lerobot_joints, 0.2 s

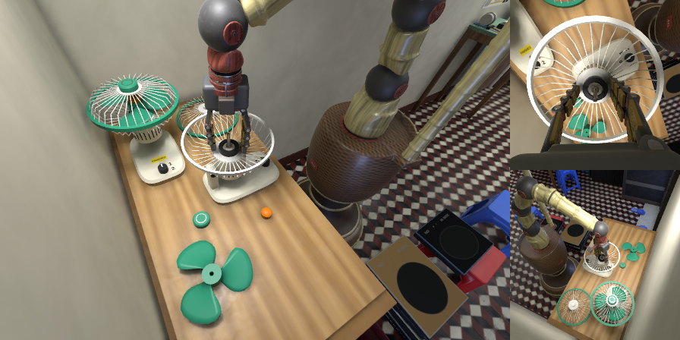R joints -12 11 20 85 -1 64 -66, 604 118 189, 0 -1 -100, -98 21 0, 66. Torso joints 112. Camera 690 545 614, -23 -59 -78, -95 30 5
{"j1.pos": -11.9, "j2.pos": 10.5, "j3.pos": 20.3, "j4.pos": 85.3, "j5.pos": -0.8, "j6.pos": 63.7, "j7.pos": -65.8, "grip.pos": 50, "t1.pos": 111.9}

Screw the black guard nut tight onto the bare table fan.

{"j1.pos": -11.9, "j2.pos": 10.6, "j3.pos": 20.3, "j4.pos": 85.2, "j5.pos": -0.8, "j6.pos": 63.8, "j7.pos": -92.3, "grip.pos": 50, "t1.pos": 111.9}
